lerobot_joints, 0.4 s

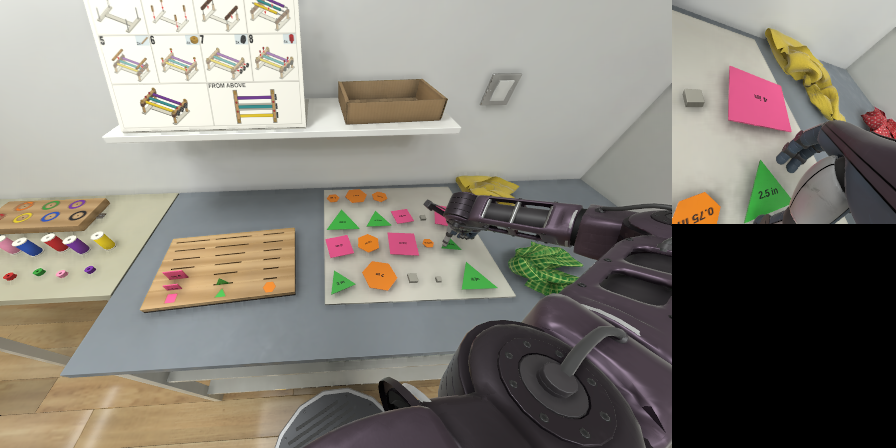R joints 80 95 -106 106 -134 71 -72, 332 -540 49, 0 3 -100, 15 -99 -3, 49, tips 12 9 104, 20 70 105, 5 71 105, -8 34 55, -18 33 50. Torso joints 643. Base. Head -28 47. Camera 120 -41 564, 60 -32 -73, -47 -88 0
{"j1.pos": 79.6, "j2.pos": 94.8, "j3.pos": -105.8, "j4.pos": 105.7, "j5.pos": -134.1, "j6.pos": 71.4, "j7.pos": -71.6, "grip.pos": 61, "thumb_x.pos": 12.5, "thumb_y.pos": 9.2, "thumb_z.pos": 104.4, "index_x.pos": 20.1, "index_y.pos": 70.5, "index_z.pos": 105.2, "middle_x.pos": 5.4, "middle_y.pos": 70.9, "middle_z.pos": 104.9, "ring_x.pos": -8.4, "ring_y.pos": 33.7, "ring_z.pos": 55.1, "little_x.pos": -18.0, "little_y.pos": 32.8, "little_z.pos": 49.6, "t1.pos": 642.8, "forward.pos": 0.0, "left.pos": 0.0, "turn_left.pos": 0.0, "pan.pos": -28.0, "tilt.pos": 46.9}

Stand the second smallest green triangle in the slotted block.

{"j1.pos": 78.2, "j2.pos": 98.5, "j3.pos": -104.3, "j4.pos": 104.0, "j5.pos": -131.6, "j6.pos": 58.6, "j7.pos": -90.5, "grip.pos": 50, "thumb_x.pos": 12.5, "thumb_y.pos": 12.4, "thumb_z.pos": 104.4, "index_x.pos": 20.1, "index_y.pos": 67.6, "index_z.pos": 105.3, "middle_x.pos": 5.3, "middle_y.pos": 67.3, "middle_z.pos": 105.0, "ring_x.pos": -8.8, "ring_y.pos": 33.7, "ring_z.pos": 55.4, "little_x.pos": -18.0, "little_y.pos": 32.3, "little_z.pos": 50.1, "t1.pos": 642.8, "forward.pos": 0.0, "left.pos": 0.0, "turn_left.pos": 0.0, "pan.pos": -28.1, "tilt.pos": 46.9}
